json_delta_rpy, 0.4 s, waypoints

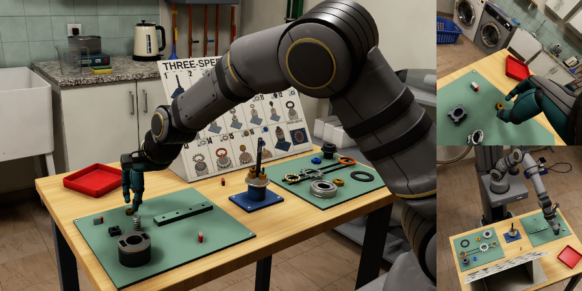R 564 195 27, 0 15 -99, 100 0 0, 12, tips 13 22 105, 13 57 105, 5 36 62. Base. Camera -116 465 422, 77 -54 -36, -56 -83 3

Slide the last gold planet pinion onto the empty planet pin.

{"arm": {"position": {"x": 0.6, "y": 4.4, "z": -14.0}, "rotation": {"roll": 0.0, "pitch": -0.1, "yaw": 0.0}, "thumb": {"thumb_x": 0.0, "thumb_y": -0.8, "thumb_z": 0.0}, "index": {"index_x": -0.5, "index_y": 0.2, "index_z": 1.0}, "middle": {"middle_x": 0.0, "middle_y": 0.0, "middle_z": 0.1}}, "base": {"forward": 0.1, "left": 0.1, "turn_left": 0.0}}
